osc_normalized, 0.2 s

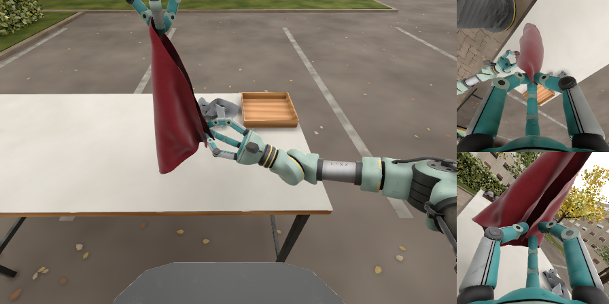R 543 50 1035, 30 92 26, 91 -35 20, 19, tips 0 -17 146, 15 9 146, -15 9 146. L 553 126 1282, 0 1 -100, 27 96 1, 0, tips 0 10 145, 7 -5 144, -4 -4 144. Base. Head 0 45. Camera 108 0 1397, 70 0 -71, 0 -100 0

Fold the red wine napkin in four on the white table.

[-0.015, 0.003, -0.003, 0.000, 0.000, 0.000, 0.79, 0.000, 0.002, 0.003, 0.001, 0.002, 0.005, -0.005, 0.005, 0.003, 0.000, 0.000, 0.000, 0.000, 0.000, 0.000, 1.00, 0.000, 0.000, 0.000, 0.000, 0.000, 0.000, 0.000, 0.000, 0.000, 0.000, 0.000, 0.000, 0.000, 0.000]
